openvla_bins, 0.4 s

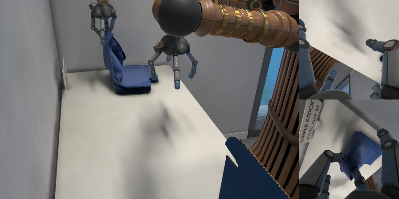R -247 -353 1573, -1 87 49, 100 0 2, 0, tips 0 -17 177, 115 0 177, 1 3 179, -116 0 177. L 98 -106 1216, -1 87 49, -100 2 -5, 140, tips 0 80 179, 146 0 157, 0 -79 179, -144 0 159. Base. Camera 740, 1 -87 -49

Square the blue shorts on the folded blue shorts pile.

124 126 127 128 130 129 0 128 128 128 128 128 128 128 128 128 128 128 128 128 128 128 128 128 128 182 128 128 128 128 128 128 128 128 128 128 128 128 128 128 128
